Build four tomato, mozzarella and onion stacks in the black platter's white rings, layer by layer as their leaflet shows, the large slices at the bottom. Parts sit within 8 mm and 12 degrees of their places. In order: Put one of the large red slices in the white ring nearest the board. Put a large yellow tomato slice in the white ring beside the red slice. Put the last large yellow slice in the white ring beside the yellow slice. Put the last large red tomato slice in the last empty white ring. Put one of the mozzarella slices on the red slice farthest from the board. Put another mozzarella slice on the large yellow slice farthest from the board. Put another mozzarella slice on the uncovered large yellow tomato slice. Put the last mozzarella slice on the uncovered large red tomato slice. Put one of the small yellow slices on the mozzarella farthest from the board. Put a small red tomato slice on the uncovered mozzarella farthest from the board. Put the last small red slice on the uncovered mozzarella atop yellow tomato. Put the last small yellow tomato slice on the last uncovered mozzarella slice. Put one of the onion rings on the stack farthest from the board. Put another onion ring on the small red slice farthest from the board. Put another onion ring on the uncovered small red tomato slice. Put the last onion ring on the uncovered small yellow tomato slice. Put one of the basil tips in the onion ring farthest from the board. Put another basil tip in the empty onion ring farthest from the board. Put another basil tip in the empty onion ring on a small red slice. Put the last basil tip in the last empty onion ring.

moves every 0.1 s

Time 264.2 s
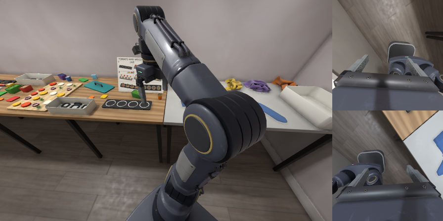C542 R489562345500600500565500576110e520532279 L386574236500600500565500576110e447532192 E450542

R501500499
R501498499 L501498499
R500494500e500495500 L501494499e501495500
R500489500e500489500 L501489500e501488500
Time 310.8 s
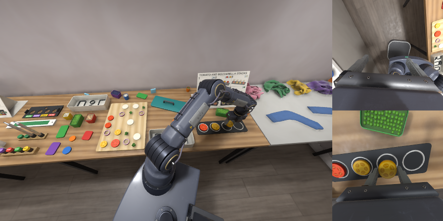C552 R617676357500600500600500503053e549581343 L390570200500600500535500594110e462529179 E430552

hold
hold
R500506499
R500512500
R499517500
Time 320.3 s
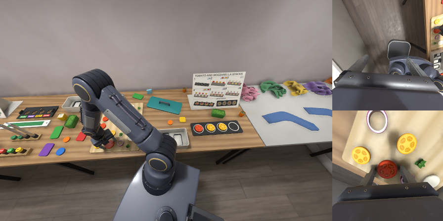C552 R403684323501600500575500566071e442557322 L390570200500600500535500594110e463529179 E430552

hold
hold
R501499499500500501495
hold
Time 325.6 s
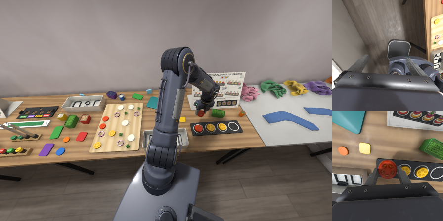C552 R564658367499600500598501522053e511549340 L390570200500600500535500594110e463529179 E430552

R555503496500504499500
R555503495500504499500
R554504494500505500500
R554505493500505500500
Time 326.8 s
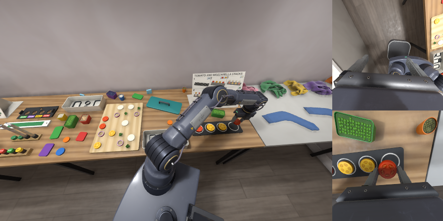C552 R629671357499600499600501503053e556590340 L390570200500600500535500594110e462529179 E430552

R506517498501502499500
R501509500
hold
hold
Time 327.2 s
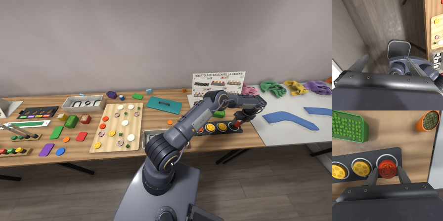C552 R631676356500600500600500501053e558594339 L390570200500600500535500594110e462529179 E430552

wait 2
R499499499
R498499499
hold
R498498499
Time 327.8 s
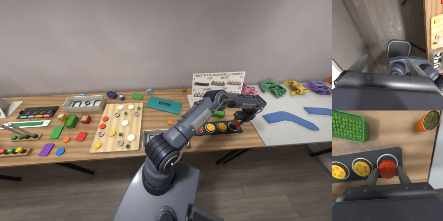C552 R630676356500600500600500501053e558594340 L390570200500600500535500594110e462529179 E430552

hold
hold
hold
R500505499
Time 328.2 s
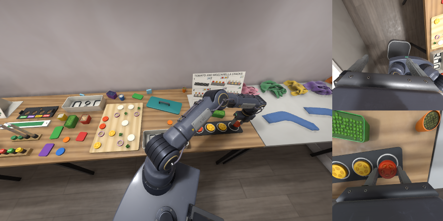C552 R630676356500600500600500501053e557593340 L390570200500600500535500594110e462529179 E430552

R500512499
R500518499
R500518500
R500513500
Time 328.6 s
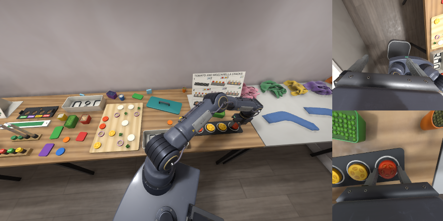C552 R630683356500600500600500501053e559598340 L390570200500600500535500594110e462529179 E430552

R499506499500500500518
R499502499
hold
hold
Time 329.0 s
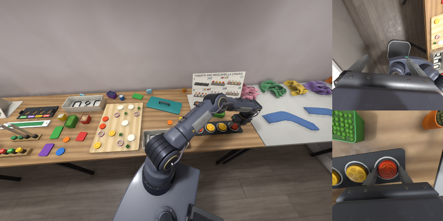C552 R631685356500600500600500501066e559599339 L390570200500600500535500594110e462529179 E430552

hold
hold
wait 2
R499489499
R498478500500500500495
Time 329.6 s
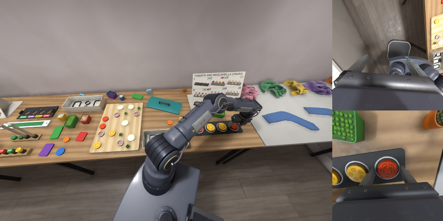C552 R630684356500600500600500501071e559598339 L390570200500600500535500594110e462529179 E430552

R496466501
R492460502
R482455506e477466509
R471457510
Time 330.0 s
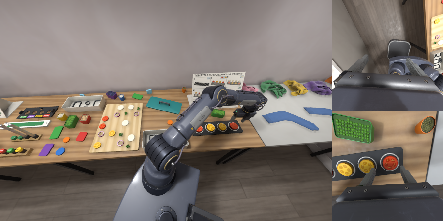C552 R627668358500600500600500501071e553586342 L390570200500600500535500594110e462529179 E430552

R461463513
R455469514
R451475515
R451480514
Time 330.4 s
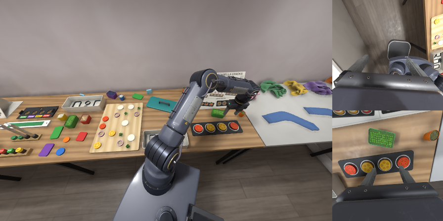C552 R609654364500600500600500501066e537570346 L390570200500600500535500594110e463529179 E430552

R449483513
R447485511
R447487510
R446488509
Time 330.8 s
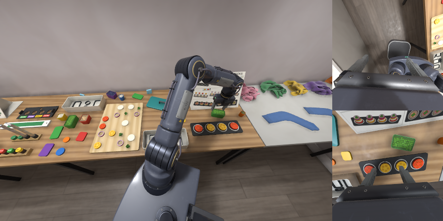C552 R587648370500600500600500501066e521556344 L390570200500600500535500594110e463529179 E430552

R446490507
R445492505
R446493503
R445494502
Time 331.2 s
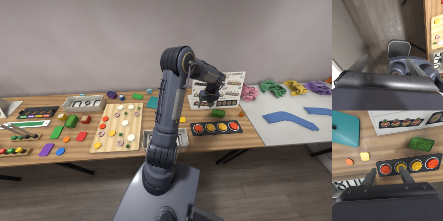C552 R563645373500600500600500501066e508545335 L390570200500600500535500594110e463529179 E430552

R445495500
R445496499
R444497497
R445498494
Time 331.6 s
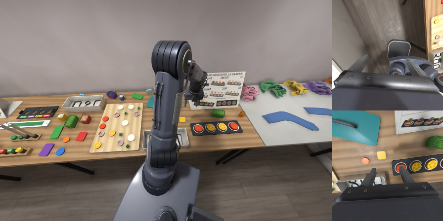C552 R543643373500600500600500501066e504536323 L390570200500600500535500594110e463529179 E430552

R445498492
R446499491
R446500489
R447501487
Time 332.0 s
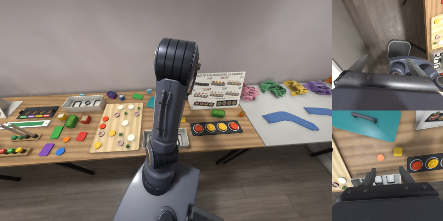C552 R516643370500600500600500501066e506532312 L390570200500600500535500594110e463529179 E430552

R447502485
R448503484
R448505482
R448505480
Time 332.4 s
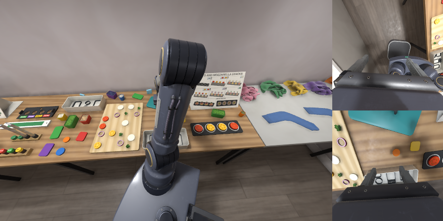C552 R496644365500600500600500501066e508532309 L390570200500600500535500594110e463529179 E430552

R450506479
R450508477
R451510475499500500500
R452511475
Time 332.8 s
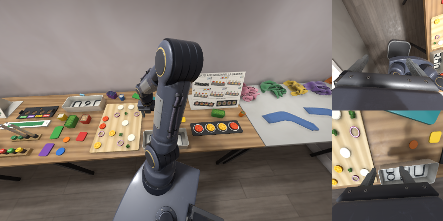C552 R471648354500600500600500501066e506533313 L390570200500600500535500594110e463529179 E430552

R453513474
R455516473
R458520472
R460524472
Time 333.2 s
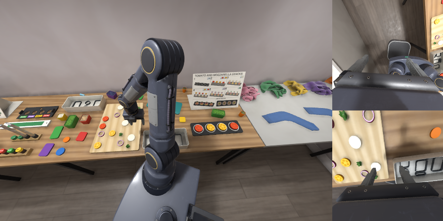C552 R451655343501600500600500501066e495536322 L390570200500600500535500594110e463529179 E430552

R465531475
R471538479
R481540486
R491537493
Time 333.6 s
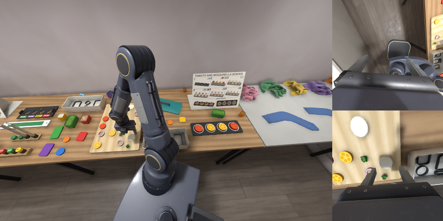C552 R439671335501600500600499501066e475543330 L390570200500600500535500594110e463529179 E430552

R498530497
R500519499
R501509500
hold
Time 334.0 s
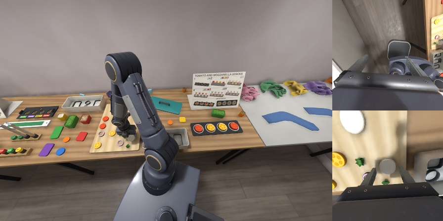C552 R438681334500600499600500501066e466549333 L390570200500600500535500594110e463529179 E430552

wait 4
R501500500
hold
hold
R501499499
hold
R501500499
R501505500
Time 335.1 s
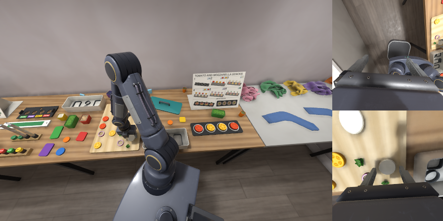C552 R438681334500600500600500501066e465549333 L390570200500600500535500594110e463529179 E430552

R501509501
R501509501
R501505500
R501502499
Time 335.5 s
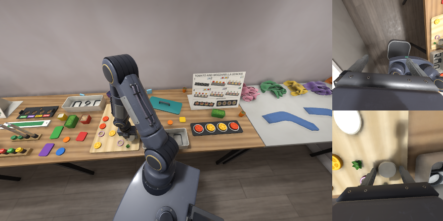C552 R438684334500600500600500501066e462551334 L390570200500600500535500594110e463529179 E430552

hold
hold
R500499500501500500495
hold
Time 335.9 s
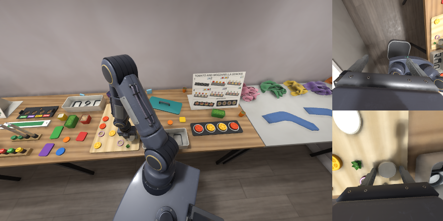C552 R438684334500600500600500501066e462551334 L390570200500600500535500594110e463529179 E430552

R501499499500500500500
R501499500500500500495
hold
R501500500500500500495
